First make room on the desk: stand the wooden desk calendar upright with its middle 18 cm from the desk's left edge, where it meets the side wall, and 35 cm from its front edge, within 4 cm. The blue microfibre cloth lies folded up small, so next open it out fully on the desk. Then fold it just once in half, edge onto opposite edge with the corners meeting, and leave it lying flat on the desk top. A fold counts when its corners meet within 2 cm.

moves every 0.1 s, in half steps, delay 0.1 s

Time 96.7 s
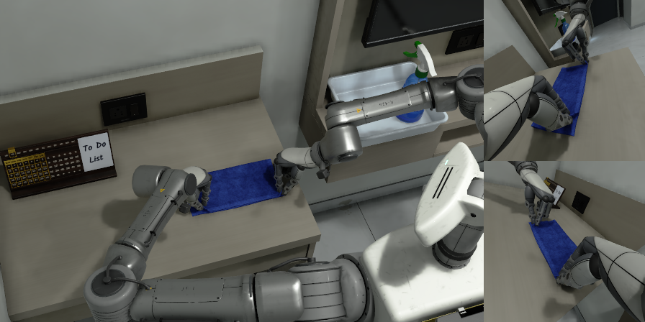C554 R547898522484596477415499553000t517542636i518555635m507548569r489546561e655816535 L495897509516599498439509422000t517460635i518445636m507451569r489454561e457829407

R510498494498500498500t497484499i498520500m500500503r500499506 L498490492t497517500i498478500m500500504r500502507
R512498494498500498500t498489500i499512500m500500502r500500505 L496494494t498511500i499488500m500500502r500501505
R512498492498500498500t499497500i499503500m500500502 L496496494t500503500i500498500m500500502
R512500492i500499500 L498496494m500500502
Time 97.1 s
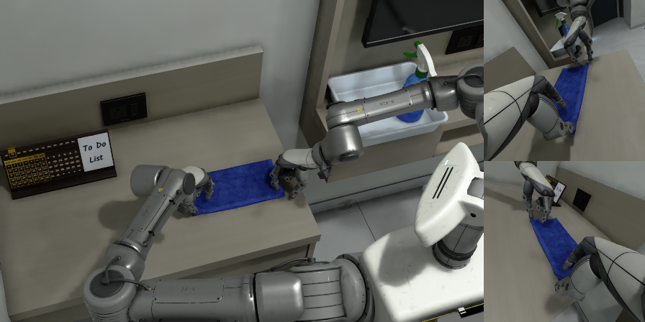C554 R549898521486596476415501553018t515527634i516575635m507548576r489544570e656815535 L495896508516599498438509422021t514475634i516423635m507453577r489457570e457828406

R514498492m500500502 L498494494m500500502
R514498492m500500502 L498492494
R514494490m500500502 L498488494
R512490490m500500502 L498486494
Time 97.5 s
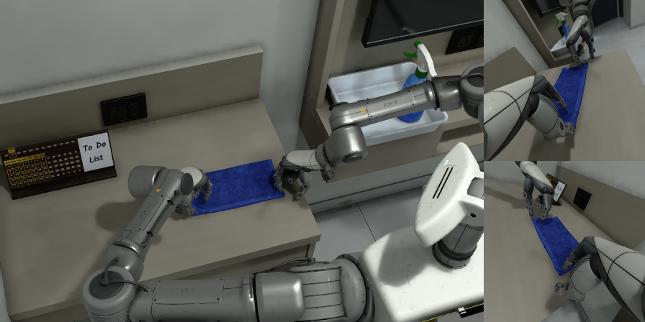C554 R551898519487596475415502553017t515527634i516575635m507547578r489544572e658815535 L494895507516599498439509422019t515474634i517424636m507453579r489456571e456827405

R510478492502500502500 L496476492
R512458492504500506500 L494462488
R516442492504502506500 L488448480498496498500
R520432492502504502500 L477442468494486498500
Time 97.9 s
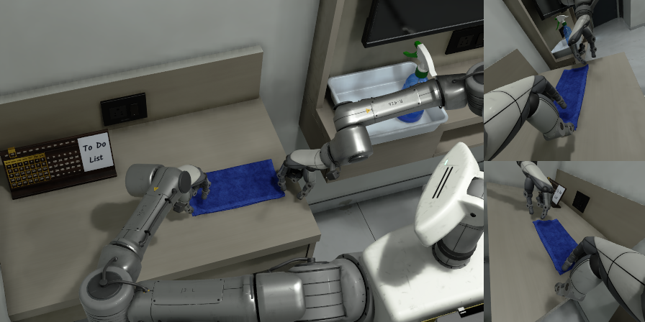C554 R553893518485596477415500553017t515527634i516574635m507547580r489544572e661812536 L492890505516599498439509422019t515474634i517424636m507454579r489456571e456823403

R522432492500508500500 L467446459490476496500e495432458
R522442494498510498500 L463454455490472494500
R524446496498510498500 L459454457488470494500
R526440499500512498500 L457446459488472494500
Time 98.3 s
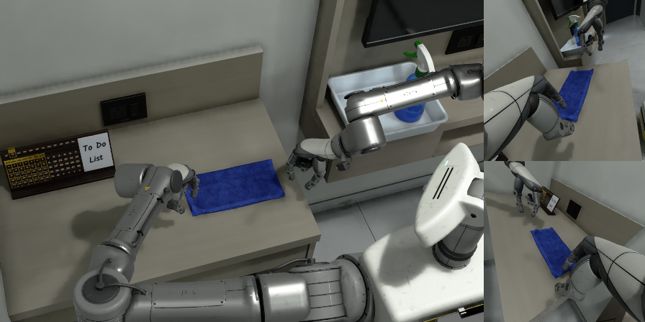C554 R557880517483596478418499558017t515528634i516574635m507547580r489544572e667804536 L486879497520598496451506413019t515474634i517424636m507454579r489456571e455809394

R528440497502510498500e520452496 L459444465490478496500
R526452497502508498500 L467452473492484498500
R518468498 L478468484494490498500
R508486498500502498500 L492484494
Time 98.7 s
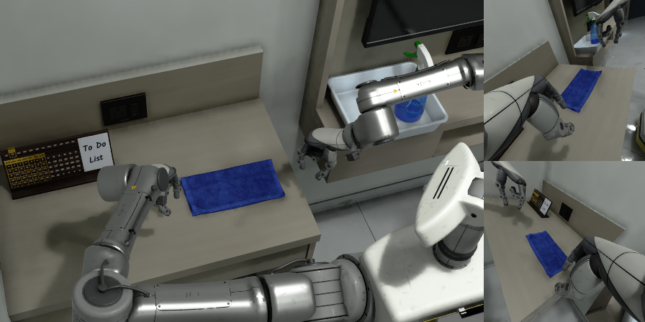C554 R563868516482596480423499564017t515528634i516574635m507547580r489544572e671795535 L477869490524597493467501406019t515474634i517424636m507454579r489456571e457796386

hold
L502498500500500500500
hold
hold
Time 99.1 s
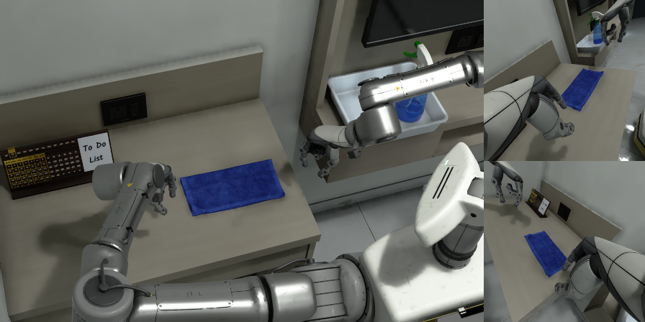C554 R563867517483597480424500565017t515528634i516574635m507547580r489544572e672794535 L476867489525597492469500405019t515474634i517424636m507454579r489456571e457794386

hold
hold
L502498498
hold
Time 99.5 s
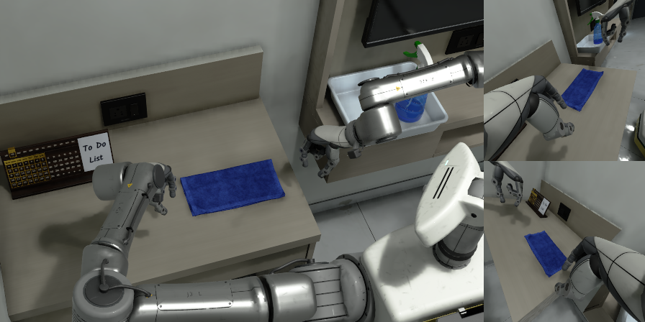C554 R563867516483597480424500565017t515528634i516574635m507547580r489544572e672794535 L476867489525597492469500405019t515474634i517424636m507454579r489456571e457794386

hold
hold
hold
hold
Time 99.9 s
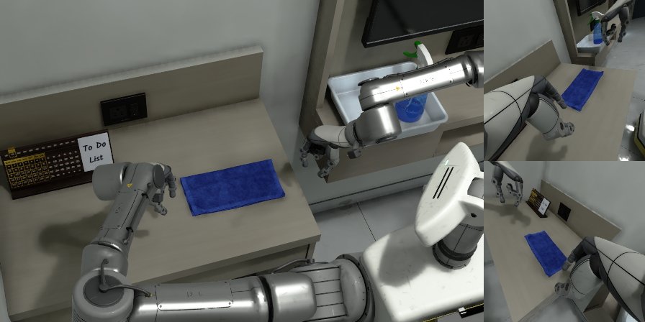C554 R563867516483597480424500565017t515528634i516574635m507547580r489544572e672794535 L476867489525597492469500405019t515474634i517424636m507454579r489456571e457794386

done
